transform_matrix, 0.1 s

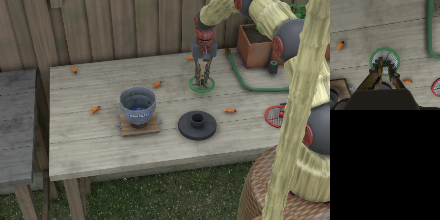R 766 -139 77, 0 0 -100, -43 -90 -1, 14. Camera -470 724 1316, 64 -36 -68, -49 -87 -1
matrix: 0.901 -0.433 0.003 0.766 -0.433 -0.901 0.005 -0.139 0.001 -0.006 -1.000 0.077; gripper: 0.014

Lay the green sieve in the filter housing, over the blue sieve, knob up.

matrix: 0.786 -0.618 -0.003 0.762 -0.618 -0.786 0.000 -0.107 -0.002 0.002 -1.000 0.122; gripper: 0.000
